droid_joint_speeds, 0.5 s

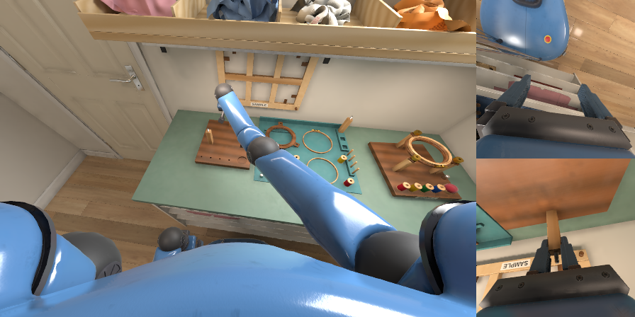R joints -25 60 37 -17 -72 35, 784 40 939, 49 -7 -87, 15 99 0, 23. L joints -3 -46 136 0 -90 3, 161 212 737, 0 0 -100, 0 100 0, 94. Torso joints 612. Base. Camera 101 0 1525, 55 0 -84, 0 -100 0

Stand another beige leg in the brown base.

[0.00, 0.00, -0.07, -0.01, 0.07, 0.02, 0.87, 0.00, 0.00, 0.00, 0.00, 0.00, 0.00, 0.00, 0.000, 0.000, 0.000, 0.000]
